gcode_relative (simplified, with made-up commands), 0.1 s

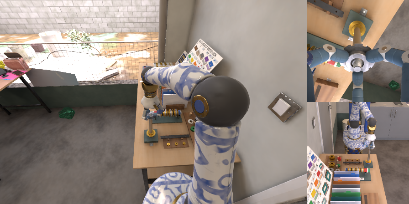R 473 139 219, 0 1 -100, 8 100 1, 30, tips 0 -24 131, 20 10 132, -19 11 132. Base. Camera 23 147 734, 73 -4 -68, -5 -100 0

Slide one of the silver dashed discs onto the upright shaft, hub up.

G91 G1 X1.4 Y-1.2 Z-1.7 A0.0 B0.0 C0.0 S14.8
